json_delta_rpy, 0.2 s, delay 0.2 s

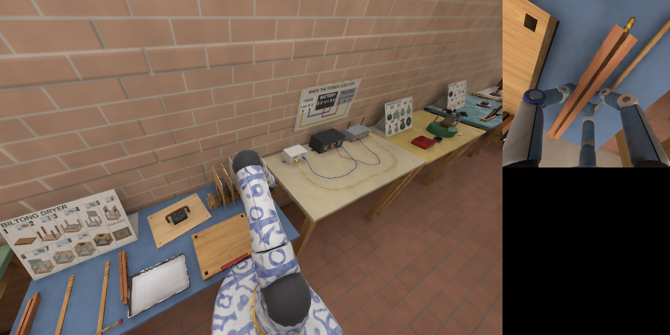R 465 -202 763, 0 10 -99, -1 -99 -10, 16, tips 0 -26 146, 6 9 140, -7 9 141. Base. Camera 14 112 1617, 66 -35 -67, -47 -88 0

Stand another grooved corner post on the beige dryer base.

{"arm": {"position": {"x": -0.2, "y": 0.2, "z": 7.1}, "grip": 0.01, "index": {"index_x": 3.3, "index_y": 0.6, "index_z": 1.1}, "middle": {"middle_x": -2.2, "middle_y": 0.7, "middle_z": 1.1}}}
